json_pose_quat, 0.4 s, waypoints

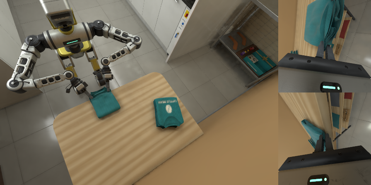R 482 -32 814, 76 34 -56, -58 -3 -81, 7. L 477 102 815, 79 -27 -55, -58 -3 -81, 7. Base. Camera 921 3 1768, -31 29 -91, 46 88 12
{"right": {"position": [0.482, -0.032, 0.814], "rotation": [0.421, -0.684, 0.557, -0.212], "gripper": 0.007}, "left": {"position": [0.477, 0.102, 0.815], "rotation": [0.231, -0.588, 0.657, -0.412], "gripper": 0.007}, "base": [0.000, 0.000, 0.000]}

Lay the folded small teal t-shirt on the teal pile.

{"right": {"position": [0.484, -0.032, 0.819], "rotation": [0.419, -0.685, 0.559, -0.207], "gripper": 0.006}, "left": {"position": [0.479, 0.103, 0.819], "rotation": [0.228, -0.590, 0.661, -0.404], "gripper": 0.006}}
